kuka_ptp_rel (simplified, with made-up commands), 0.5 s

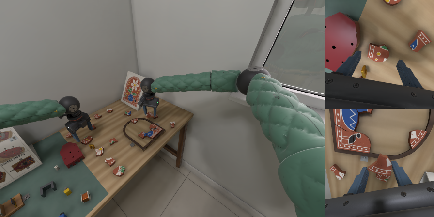R joints 89 27 -103 89 -91 76 -91, 843 -49 845, 0 0 -100, 45 89 0, 54. L joints 90 57 -107 104 -95 73 107, 752 346 819, 0 0 -100, 86 -52 0, 83. Torso joints 647. Base. Camera 150 -12 1420, 78 -14 -61, -17 -99 0

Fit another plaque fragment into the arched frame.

R: PTP_REL {A1 -1.58, A2 -3.93, A3 -0.51, A4 -3.15, A5 -0.42, A6 -1.17, A7 -18.08}
R: GRIP(44.7)
L: PTP_REL {A1 -0.03, A2 -0.06, A3 -0.03, A4 0.09, A5 -0.11, A6 -0.01, A7 0.18}
